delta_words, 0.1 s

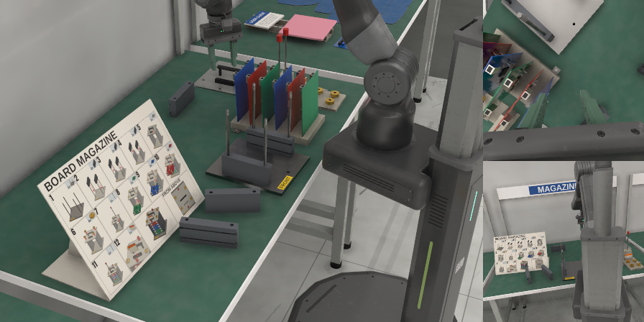R -50 877 1820, 6 100 -5, -94 4 -34, 50. Base. Camera 1906, 0 55 83, 100 0 0

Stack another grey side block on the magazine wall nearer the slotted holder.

R left 41 down 28 away 41 tipaway 1 cw 12 tipleft 1 B500500500
